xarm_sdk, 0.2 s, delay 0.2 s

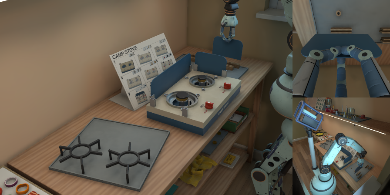R 427 -175 1017, 1 0 -100, 86 -51 1, 0, tips 0 -6 146, 6 3 146, -9 5 146. Base. Camera -269 1634 1714, 51 -71 -49, -82 -57 -4
arm.set_servo_cartesian([426.6, -175.2, 1017.3, 179.6, 0.1, 59.2])
arm.set_gripper_position(0)
arm.move_thumb(0.0, -6.1, 145.8)
arm.move_index(5.6, 3.3, 145.7)
arm.move_middle(-9.1, 5.5, 146.1)
base.move(0.0, 0.0, 0.0)

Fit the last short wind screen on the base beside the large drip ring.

arm.set_servo_cartesian([425.2, -120.2, 1091.2, 180.0, -0.2, 72.7])
arm.set_gripper_position(44)
arm.move_thumb(0.0, 8.6, 137.3)
arm.move_index(-12.5, -7.6, 131.8)
arm.move_middle(10.3, -6.1, 132.7)
base.move(0.0, 0.1, 0.0)
